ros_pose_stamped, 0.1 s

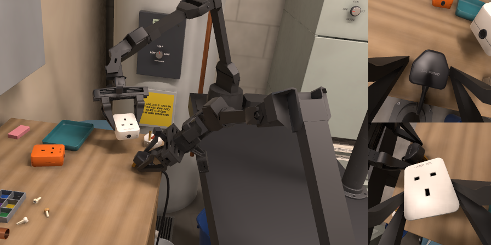R 398 -133 72, -20 59 -78, 95 31 -1, 59. L 339 -34 25, 73 -5 -68, -10 -100 -2, 66. Camera 335 733 527, -10 -89 -45, -99 6 10
right_pose: {position: {x: 0.3976, y: -0.1335, z: 0.0721}, orientation: {x: -0.557, y: -0.762, z: -0.191, w: 0.270}}
right_gripper: {position: 0.0593}
left_pose: {position: {x: 0.3392, y: -0.0337, z: 0.0249}, orientation: {x: 0.916, y: -0.048, z: 0.398, w: 0.009}}
left_gripper: {position: 0.0660}

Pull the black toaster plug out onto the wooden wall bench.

right_pose: {position: {x: 0.3978, y: -0.1334, z: 0.0720}, orientation: {x: -0.557, y: -0.762, z: -0.190, w: 0.270}}
right_gripper: {position: 0.0548}
left_pose: {position: {x: 0.3392, y: -0.0337, z: 0.0250}, orientation: {x: 0.916, y: -0.048, z: 0.399, w: 0.009}}
left_gripper: {position: 0.0658}
